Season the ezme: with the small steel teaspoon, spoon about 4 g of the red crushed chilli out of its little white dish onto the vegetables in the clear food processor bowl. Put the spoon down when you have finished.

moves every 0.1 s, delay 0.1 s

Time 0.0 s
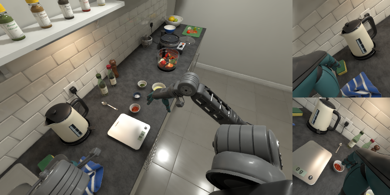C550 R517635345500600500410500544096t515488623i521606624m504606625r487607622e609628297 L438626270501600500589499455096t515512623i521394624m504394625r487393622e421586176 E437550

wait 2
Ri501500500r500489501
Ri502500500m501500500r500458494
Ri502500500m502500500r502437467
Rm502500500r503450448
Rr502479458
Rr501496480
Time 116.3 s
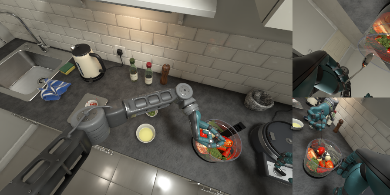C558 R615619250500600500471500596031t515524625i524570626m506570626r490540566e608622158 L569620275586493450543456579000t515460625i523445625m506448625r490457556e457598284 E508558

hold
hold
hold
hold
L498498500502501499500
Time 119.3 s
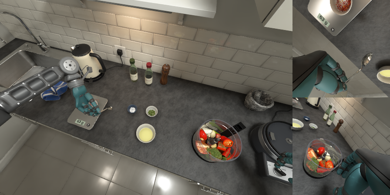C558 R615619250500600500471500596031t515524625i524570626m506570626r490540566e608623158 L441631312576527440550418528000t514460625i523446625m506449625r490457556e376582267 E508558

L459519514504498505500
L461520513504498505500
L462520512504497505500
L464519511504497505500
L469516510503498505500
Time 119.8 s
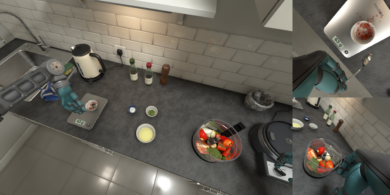C558 R615619250500600500471500596031t515524625i524570626m506570626r490540566e608623158 L420642320576537446556421525000t514460625i523446625m506449625r490457556e375583265 E508558

L475513508502499504500
L483509506502499503500
L489506504
hold
L499501500
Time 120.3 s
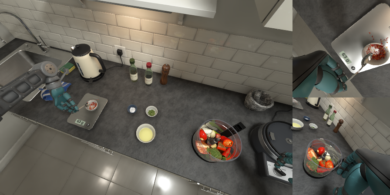C558 R615619250500600500471500596031t515524625i524570626m506570626r490540566e608622158 L410647323575542449559423523000t514460625i523446625m506449625r490457556e376584266 E508558

hold
L500500500
hold
hold
hold
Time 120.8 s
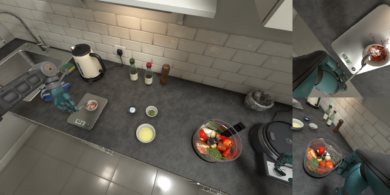C558 R615619250500600500471500596031t515524625i524570626m506570626r490540566e608622158 L410647323575542449559423523000t514460625i523446625m506449625r490457556e376584266 E508558

hold
hold
hold
hold
hold
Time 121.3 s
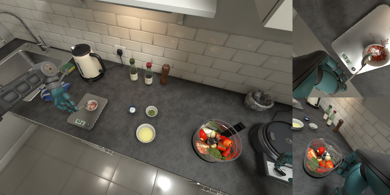C558 R615619250500600500471500596031t515524625i524570626m506570626r490540566e608622158 L410647323575542449559423523000t514460625i523446625m506449625r490457556e376584266 E508558

hold
hold
hold
hold
hold
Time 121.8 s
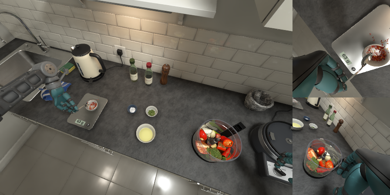C558 R615619250500600500471500596031t515524625i524570626m506570626r490540566e608622158 L410647323575542449559423523000t514460625i523446625m506449625r490457556e376584266 E508558

hold
hold
hold
hold
hold
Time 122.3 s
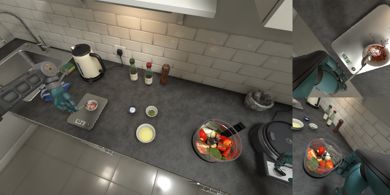C558 R615619250500600500471500596031t515524625i524570626m506570626r490540566e608622158 L410647323575542449559423523000t514460625i523446625m506449625r490457556e376584266 E508558

hold
hold
Lt499489496i500503499
hold
hold
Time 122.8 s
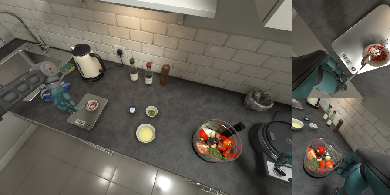C558 R615619250500600500471500596031t515524625i524570626m506570626r490540566e608622158 L410647323575542449559423523000t515460625i524445625m506449625r490457556e376584266 E508558

hold
hold
hold
hold
hold
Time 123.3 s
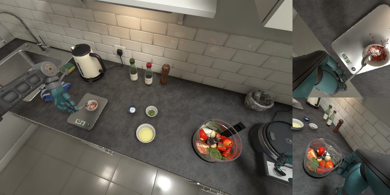C558 R615619250500600500471500596031t515524625i524570626m506570626r490540566e608622158 L410647323575542449559423523000t515460625i524445625m506449625r490457556e376584266 E508558

hold
hold
hold
hold
hold
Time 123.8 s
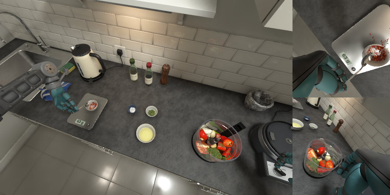C558 R615619250500600500471500596031t515524625i524570626m506570626r490540566e608622158 L410647323575542449559423523000t515460625i524445625m506449625r490457556e376584266 E508558

hold
hold
hold
hold
hold
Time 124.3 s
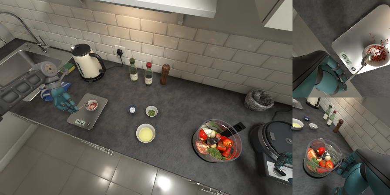C558 R615619250500600500471500596031t515524625i524570626m506570626r490540566e608622158 L410647323575542449559423523000t515460625i524445625m506449625r490457556e376584266 E508558

hold
hold
hold
hold
hold
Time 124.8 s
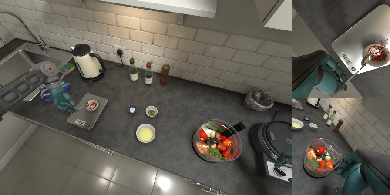C558 R615619250500600500471500596031t515524625i524570626m506570626r490540566e608622158 L410647323575542449559423523000t515460625i524445625m506449625r490457556e376584266 E508558

hold
hold
hold
hold
hold
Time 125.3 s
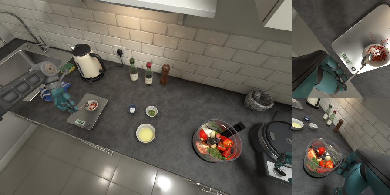C558 R615619250500600500471500596031t515524625i524570626m506570626r490540566e608622158 L410647323575542449559423523000t515460625i524445625m506449625r490457556e376584266 E508558

hold
Lt500489496i499504498m500506496
hold
hold
hold
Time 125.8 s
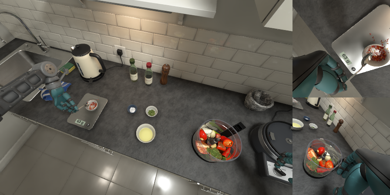C558 R615619250500600500471500596031t515524625i524570626m506570626r490540566e608622158 L410647323575542449559423523000t515460625i524445625m507449624r490457556e376584266 E508558

hold
hold
L499504500
L498508501
L498510501e503500503
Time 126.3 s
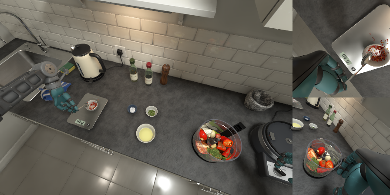C558 R615619250500600500471500596031t515524625i524570626m506570626r490540566e608622158 L409648323575542449559423523000t515460625i524445625m507449624r490457556e376585266 E508558

L499510501
L498510500
L498511500
L499511500
L499511500501500500500
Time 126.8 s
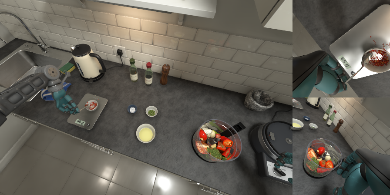C558 R615619250500600500471500596031t515524625i524570626m506570626r490540566e608623157 L409653323575542449559423523000t515460625i524445625m507449624r490457556e377586267 E508558

L500509499504500501500
L500507497507501501500
L501508495512503502500
L502510493515505502500
L504508494513505503500
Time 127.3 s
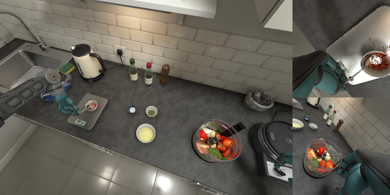C558 R615619250500600500471500596031t515524625i524570626m506570626r490540566e608623157 L409659322572550453561422511000t515460625i524446625m507448624r490457556e372585261 E508558

L506505497509505503500
L507502500506504503500
L506501500503504502500
L506500500502503502500
L507500501501503503500
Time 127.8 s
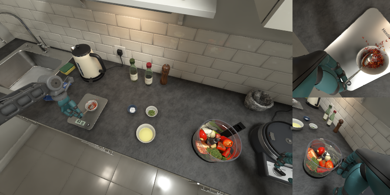C558 R615619250500600500471500596031t515524625i524570626m506570626r490540566e608623157 L411661321567559454565424496000t515460625i524446625m507448624r490457556e370584258 E508558

L506498502501504504500
L507496502500505505500
L507493503497505506500
L506492504496504505500
L501498501500500497500
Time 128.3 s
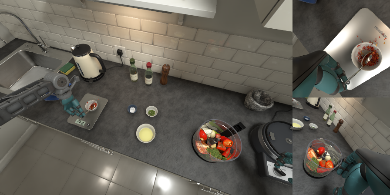C558 R615619250500600500471500596031t515524625i524570626m506570626r490540566e608623157 L414660321558564449570429491000t515460625i524445625m507448624r490457556e372584261 E508558

L497506497506496488500
L495511494507493484500
L497510495506493484500
L498509497505493484500
L497508497503493483500
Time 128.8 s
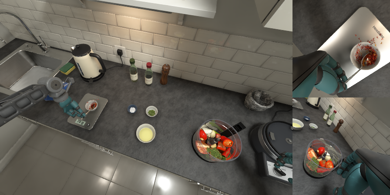C558 R615619250500600500471500596031t515524625i524570626m506570626r490540566e608623157 L415662321574553458555417491000t515460625i524445625m507449624r490457556e367585254 E508558

L497507499501493482500
L498505500498493482500
L498505500497492482500
L499505500496492481500
L499505499497493483500e503509501
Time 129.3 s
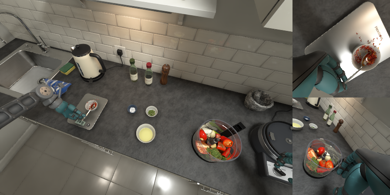C558 R615619250500600500471500596031t515524625i524570626m506570626r490540566e608623157 L414665321592526469526404498000t515460625i524445625m507449624r490457556e367590252 E508558

L499504500498495486500e504507503
L498502500499496490500t501489496i499503499
L498501499501498494500
L498500498503499496500
L497498498505499496500
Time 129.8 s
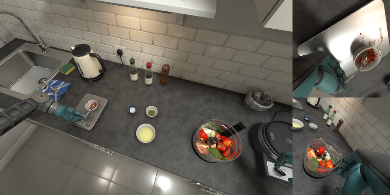C558 R615619250500600500471500596031t515524625i524570626m506570626r490540566e608623157 L414665321597506476507400501000t516460625i524445625m507449624r490457556e368592252 E508558

L495496497506499496500
L495495497507499496500
L495493498509499495500
L495492498510500495500
L496492498511501496500
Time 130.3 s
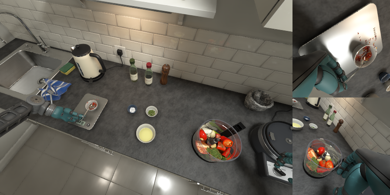C558 R615619250500600500471500596031t515524625i524570626m506570626r490540566e608623157 L411662320598501478499401488000t516460624i524444625m507449624r490457556e365591247 E508558

L497492499512501497500
L497493501513503496500
L496494502514504496500
L496495502514504496500t499490497i499505499
L497494502514503496500
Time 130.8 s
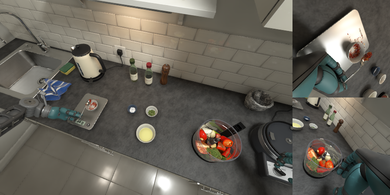C558 R615619250500600500471500596031t515524625i524570626m506570626r490540566e608623157 L409659320596500474491407465000t516460624i524444625m507449624r490457556e363590244 E508558

L499494502515502495500
L500494502515501495500
L500492501513500496500
L500489501510500497500
L500486501504500499500
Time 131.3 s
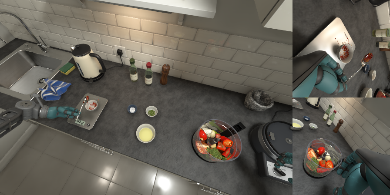C558 R615619250500600500471500596031t515524625i524570626m506570626r490540566e608623157 L409655320596500471483419444000t515460625i523445625m507449624r490457556e362589241 E508558

L500483499499500500500
L500480498494500502500
L499479497492500503500
L499486498494500502500
hold
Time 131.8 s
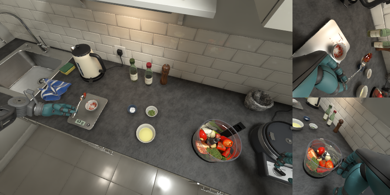C558 R615619250500600500471500596031t515524625i524570626m506570626r490540566e608623157 L409646320596500471485416449000t515460625i523445625m507449624r490457556e359584239 E508558

hold
hold
Lt499489496m499505498
hold
hold
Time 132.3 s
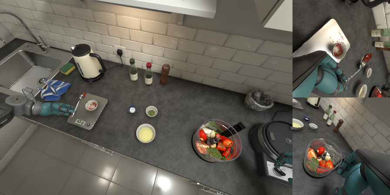C558 R615619250500600500471500596031t515524625i524570626m506570626r490540566e608623157 L409645319596500471485415449000t515460625i523445625m507449624r490457556e359584239 E508558

hold
hold
hold
hold
hold
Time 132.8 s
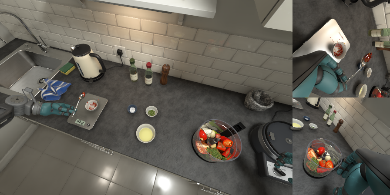C558 R615619250500600500471500596031t515524625i524570626m506570626r490540566e608623157 L409645319596500471485415449000t515460625i523445626m506449625r490457556e359584239 E508558

hold
hold
hold
hold
hold
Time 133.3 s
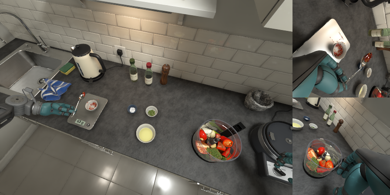C558 R615619250500600500471500596031t515524625i524570626m506570626r490540566e608623157 L409645319596500471485415449000t515460625i523445626m506449625r490457556e359584239 E508558

hold
hold
hold
hold
hold
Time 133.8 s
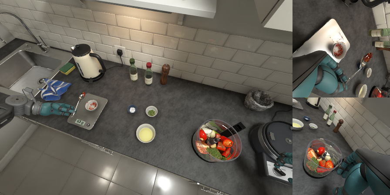C558 R615619250500600500471500596031t515524625i524570626m506570626r490540566e608623157 L409645319596500471485415449000t515460625i523445626m506449625r490457556e359584239 E508558

hold
hold
hold
hold
L505499498
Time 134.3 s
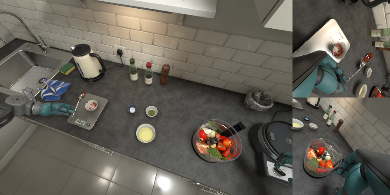C558 R615619250500600500471500596031t515524625i524570626m506570626r490540566e608623157 L409645319596500471485415449000t515460625i523445626m506449625r490457556e359584239 E508558

L512498495499501499500
L522496491498501499500
L531495488498501499500
L541494483497502499500
L550493480497503499500
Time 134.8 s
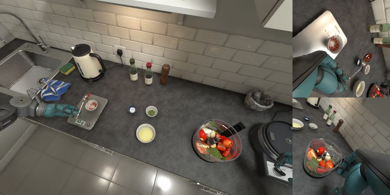C558 R615619250500600500471500596031t515524625i524570626m506570626r490540566e608623157 L419644315595498470483414452000t515460625i523445626m506449625r490457556e358582236 E508558

L555492478497503498500
L556492478496503498500t498490497
L557493478496503498500
L558493478497504499500
L558495478497505499500e506509513
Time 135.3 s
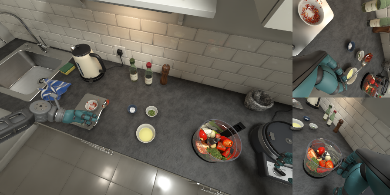C558 R615619250500600500471500596031t515524625i524570626m506570626r490540566e608623157 L448639303593493464478412459000t515460625i523445625m506449625r490457556e358582237 E508558

L558496479497506500500e509512518
L559498481498508500500e513518523
L560500481498509501500e517521527
L560500482499510501500e522522531
L559500482499510501500e526522533
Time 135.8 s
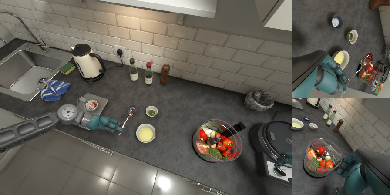C558 R615619250500600500471500596031t515524625i524570626m506570626r490540566e608622158 L479638291588491452473410466000t515460625i523445625m506449625r490457556e366591249 E508558

L560501482499510501500e531521535
L560501482498510501500e536520536
L560501483498510501500e541518536
L560502482499510501500e545517535
L560501482499510501500e549514534
